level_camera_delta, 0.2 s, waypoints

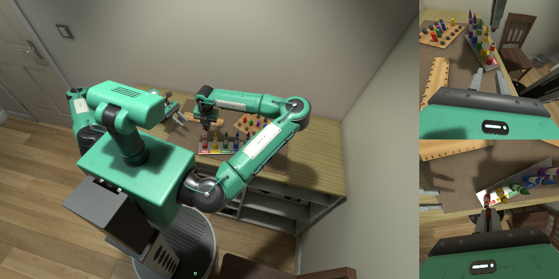R -26 856 714, 0 100 0, 96 0 -27, 11. L -151 909 794, 74 44 -51, -56 0 -83, 30. Base. Camera 1044, -1 80 60, 100 1 0

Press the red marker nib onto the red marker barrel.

R489526496500500500489 L500500500500500500500 B501500500
